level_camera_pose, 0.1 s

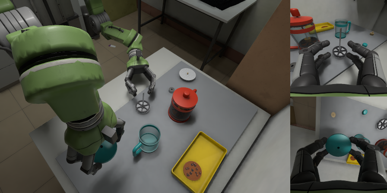R -87 386 132, 0 100 0, 49 0 87, 54, tips 19 -35 146, 18 35 146, -18 35 146, -18 -36 146. L 8 524 408, 19 24 -95, -98 0 -20, 45, tips 18 30 146, 18 -30 146, -18 -30 146, -18 31 146. Base. Camera 600, 3 81 59, 100 -4 0
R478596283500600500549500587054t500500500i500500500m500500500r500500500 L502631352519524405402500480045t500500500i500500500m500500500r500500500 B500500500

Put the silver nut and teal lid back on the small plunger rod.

R478596283500600500549500587039t500508499i498488498m498489498r498513498 L507631358528524407404500471033t500494499i500508499m500508499r500492499
